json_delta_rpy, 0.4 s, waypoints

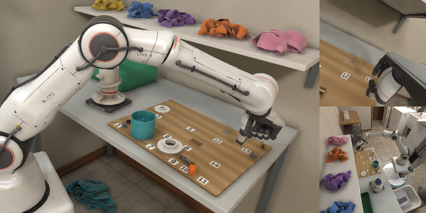R 768 -202 63, 3 18 -98, 99 13 5, 7, tips 25 46 154, 25 87 157, 9 62 105, -14 58 93, -31 56 84. Base. Camera 19 -666 572, 54 71 -44, 82 -57 8

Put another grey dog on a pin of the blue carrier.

{"arm": {"position": {"x": 6.8, "y": -42.7, "z": -24.7}, "rotation": {"roll": -0.3, "pitch": -0.2, "yaw": -1.6}, "thumb": {"thumb_x": 0.1, "thumb_y": -0.2, "thumb_z": 0.0}, "index": {"index_x": -0.5, "index_y": 0.3, "index_z": -0.6}, "middle": {"middle_x": -0.2, "middle_y": 0.6, "middle_z": -0.4}, "ring": {"ring_x": 0.0, "ring_y": 0.0, "ring_z": 0.1}, "little": {"little_x": 0.2, "little_y": 0.1, "little_z": 0.0}}, "base": {"forward": 0.1, "left": 0.0, "turn_left": 0.0}}
